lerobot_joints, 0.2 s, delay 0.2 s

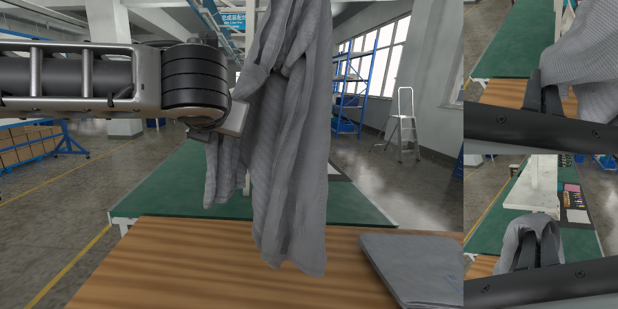R joints 157 10 -118 55 -73 59 24, 553 -76 777, 96 9 -28, 16 -95 25, 4. L joints 125 27 -98 108 52 -83 73, 544 78 501, 94 8 -33, -1 -97 -26, 3. Torso joints 457. Base. Head 5 18. Camera 133 8 574, 95 8 -31, 9 -100 0
{"right_j1.pos": 157.3, "right_j2.pos": 10.0, "right_j3.pos": -118.5, "right_j4.pos": 54.7, "right_j5.pos": -73.0, "right_j6.pos": 58.8, "right_j7.pos": 24.3, "right_grip.pos": 3, "left_j1.pos": 125.5, "left_j2.pos": 27.1, "left_j3.pos": -98.1, "left_j4.pos": 108.2, "left_j5.pos": 52.0, "left_j6.pos": -83.3, "left_j7.pos": 73.0, "left_grip.pos": 2, "t1.pos": 456.8, "forward.pos": 0.0, "left.pos": 0.0, "turn_left.pos": 0.0, "pan.pos": 4.9, "tilt.pos": 18.1}

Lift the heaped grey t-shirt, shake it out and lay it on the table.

{"right_j1.pos": 156.4, "right_j2.pos": 16.3, "right_j3.pos": -116.8, "right_j4.pos": 58.9, "right_j5.pos": -73.6, "right_j6.pos": 58.1, "right_j7.pos": 8.4, "right_grip.pos": 2, "left_j1.pos": 129.2, "left_j2.pos": 33.1, "left_j3.pos": -97.8, "left_j4.pos": 107.7, "left_j5.pos": 56.5, "left_j6.pos": -78.0, "left_j7.pos": 53.9, "left_grip.pos": 0, "t1.pos": 456.8, "forward.pos": 0.0, "left.pos": 0.0, "turn_left.pos": 0.0, "pan.pos": 4.9, "tilt.pos": 18.1}
